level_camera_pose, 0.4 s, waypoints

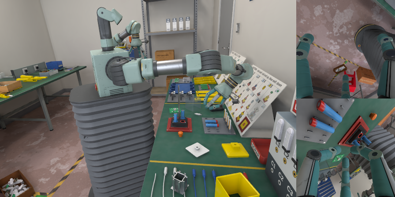R 294 420 894, -65 75 9, -76 -65 0, 25, tips 0 -20 146, 18 10 146, -18 10 146. L -102 218 1493, 0 100 0, 76 0 -66, 142, tips 0 82 147, 71 -41 147, -71 -41 147. Base. Camera 532, -3 37 93, 100 8 0
R573605473435575509424435500025t500500500i500500500m500500500 L474554623500600500576500434142t500500500i500500500m500500500 B500500500

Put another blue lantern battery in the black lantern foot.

R582605473439579504439450561025
